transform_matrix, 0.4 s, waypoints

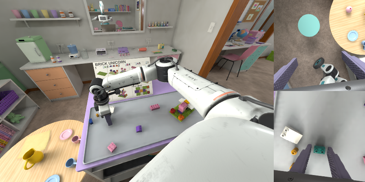R 499 -110 25, 0 0 -100, -97 25 0, 46. L 255 500 180, 0 0 -100, 84 -55 0, 128. Base. Head -37 40. Camera 138 -51 531, 61 -46 -65, -60 -80 0
right matrix: -0.253 -0.967 0.001 0.499 -0.967 0.253 -0.001 -0.110 0.001 -0.001 -1.000 0.025; gripper: 0.046
left matrix: 0.548 0.836 0.002 0.255 0.836 -0.548 -0.003 0.500 -0.002 0.003 -1.000 0.180; gripper: 0.128
base: 0.000 0.000 0.000
head: -0.648 0.702

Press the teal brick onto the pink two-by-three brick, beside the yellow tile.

right matrix: -0.253 -0.967 0.002 0.499 -0.967 0.253 -0.001 -0.110 0.000 -0.002 -1.000 0.025; gripper: 0.006
head: -0.646 0.702
